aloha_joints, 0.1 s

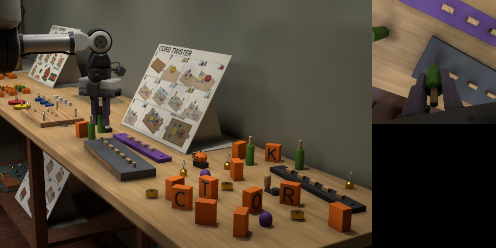R joints -96 85 91 109 95 91 130, 596 312 82, 0 0 -100, 59 -81 0, 20. Torso joints 653. Base. Camera 16 -1101 434, 51 83 -23, 86 -52 0
[-1.674, 1.492, 1.587, 1.908, 1.653, 1.582, 2.273, 0.19, 0.653, 0.000, 0.000, 0.000]

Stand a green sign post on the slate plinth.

[-1.674, 1.487, 1.596, 1.906, 1.661, 1.575, 2.274, 0.00, 0.653, 0.000, 0.000, 0.000]
